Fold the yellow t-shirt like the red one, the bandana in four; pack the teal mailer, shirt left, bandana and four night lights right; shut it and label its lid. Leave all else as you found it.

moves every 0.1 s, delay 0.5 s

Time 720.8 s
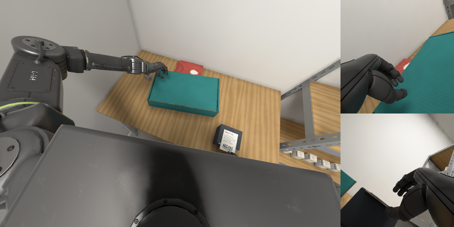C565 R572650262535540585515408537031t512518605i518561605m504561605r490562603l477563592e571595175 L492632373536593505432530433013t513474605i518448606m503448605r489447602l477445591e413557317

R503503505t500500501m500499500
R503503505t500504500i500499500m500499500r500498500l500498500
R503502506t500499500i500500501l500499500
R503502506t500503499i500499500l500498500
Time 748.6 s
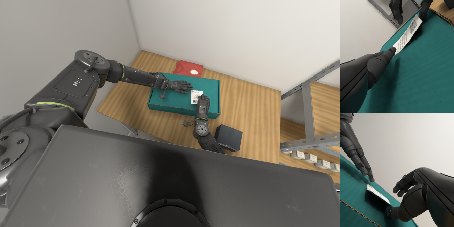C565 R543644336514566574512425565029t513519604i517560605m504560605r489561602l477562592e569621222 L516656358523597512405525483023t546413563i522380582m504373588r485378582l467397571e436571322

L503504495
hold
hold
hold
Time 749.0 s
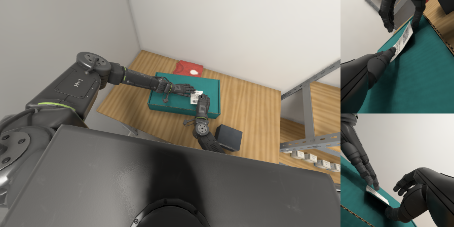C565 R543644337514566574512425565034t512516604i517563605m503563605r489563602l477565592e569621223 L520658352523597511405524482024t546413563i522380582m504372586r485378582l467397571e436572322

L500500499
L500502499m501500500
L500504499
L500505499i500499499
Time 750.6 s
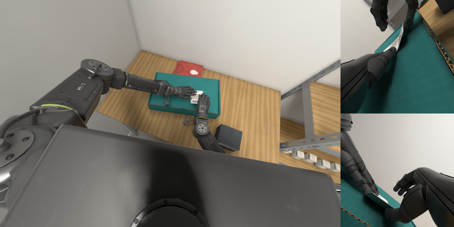C565 R543643337514566574512425565036t512515604i517563605m503563605r489563602l477565592e569621223 L521661351525596512405527482026t546413563i522378580m503369583r485378581l467397571e437577320

Li501501499
Li501501499
Li500502501m501506507r500502502
Li500502502r500501501
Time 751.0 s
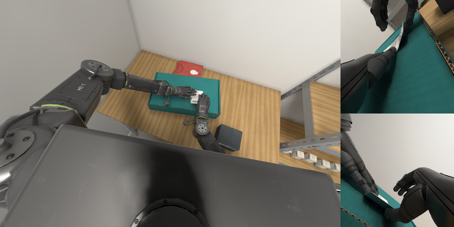C565 R543643337514566574512425565036t512515604i517563605m503563605r489563602l477565592e569621224 L522661351525596512405527482026t546413563i522378580m504369583r485378582l467397571e437578320

R501500499 L500504498i500502503m501507508r500502502
R500500497 L500505498i500502503r500501501
R500500495 Li500503504m501507509r500502502
R499500494 Lm501508509r500501500
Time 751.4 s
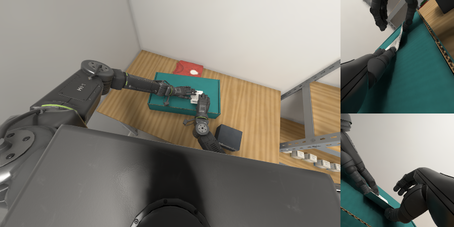C565 R543643337514566574512425565036t512515604i517563605m503563605r489563602l477565592e569621223 L522661351525596512405527482026t546413563i523378577m504369582r485377581l467397571e437578320

R499499493 Lm501510510r500502501
R499499493 Li500503504m501508509r500501500
R499500492 Lm501510510r501501500
R499500492 Li499503505m501510511r501500499
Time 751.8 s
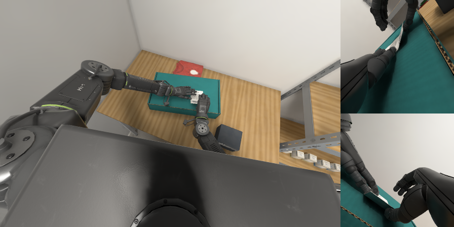C565 R543643337514566574512425565036t512515604i517563605m503563605r489563602l477565592e569621223 L522661351525596512405527482026t546413563i523379578m504369583r485378582l467397571e437578320

R499500492 Lr500500498
R500500493 Lm502511511r500499497
R500500493 Li500504505r500498496
R500500494 Lr501499496
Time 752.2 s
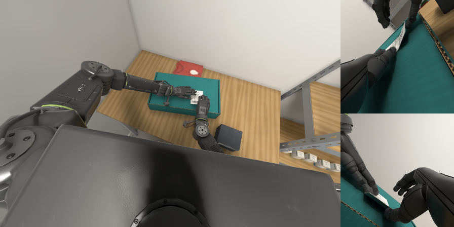C565 R543643335514566574512425565036t512515604i517563605m503563605r489563602l477565592e569621222 L522661351526596512406528482026t546413563i523379579m503369583r485378582l467397571e436578320

Li500505505m502511511r500497494
R500500497 Lm502512512r500499497
R500500499 Li500505506r500501502
Lr500500502
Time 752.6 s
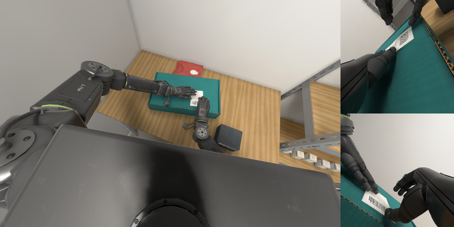C565 R543643332514566574512425565036t512515604i517563605m503563605r489563602l477565592e570621220 L522661352526596512406528482026t546413563i522378580m503370584r485378582l467397571e436578320

Lm502513512r500502503
Li500504505r500502502
Lm502513513r500502502
L499506499i500505505
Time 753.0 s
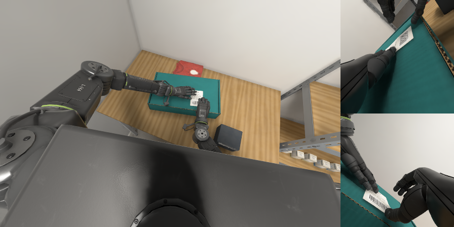C565 R542643331514566574512425565036t512515604i517563605m503563605r489563602l477565592e570620218 L522661352526596512406528482026t546413563i522379580m503370584r485376577l467397571e436578320

Lm502513513
R502499499 L499506499499499504500i500505506
R505498499
R511497498 L499505498i499505505
R519497498 Li499505505
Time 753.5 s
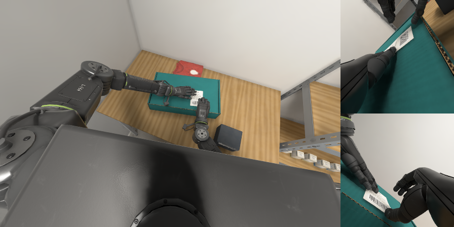C565 R542644331514566574512425565036t512515604i517563605m503563605r489563602l477565592e570620218 L522661352526596512406528482026t546413563i523379581m504370584r485378581l467397571e436578320

R525497497 Li499506506
R529497497 Li499505504m501513512
R530498496
R530500496 Li499504503
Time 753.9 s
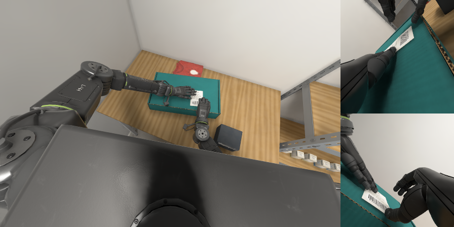C565 R543643331514566574512425565036t512515604i517563605m503563605r489563602l477565592e570620218 L522661352526596512406528482025t546413563i523379581m504370585r485378582l467397571e436578320

R530501497 L499506499i499504503m501513511
R529503497 Li499504502
R526504497 Li500503502
R519504497 Li500502501
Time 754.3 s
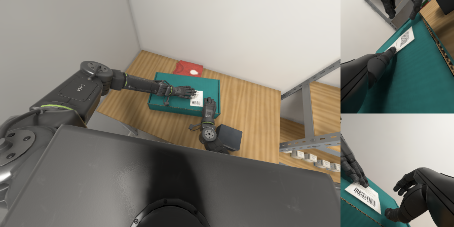C565 R551642330514566574512425565036t512515604i517563605m503563605r489563602l477565592e575619217 L522660352526596512406528482024t546413563i523380582m504371586r485378582l467397571e436578320

R512502498 Li499504502m501514512
R506501499 Lm501514513
hold
Li500503503
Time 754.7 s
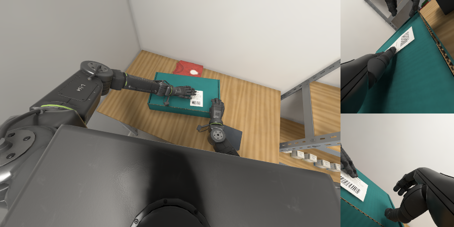C565 R561643329514566574512425565036t512515604i517563605m503563605r489563602l477565592e582616215 L522660352526596512406528482024t546413563i522380582m504371585r485378582l467397571e436578320

hold
hold
R499501500
R499502500 Li499503504
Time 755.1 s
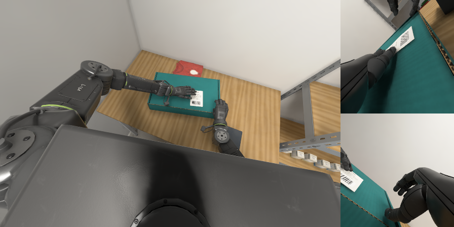C565 R565644329514566574512425565036t512515604i517563605m503563605r489563602l477565592e585614214 L522660352526596512406527482024t546413563i522381580m504371585r485378582l467397571e436578320

hold
R500502499 Lm501515514
R500502499 Li500503504
R500503499 Li500503505
Li500504505
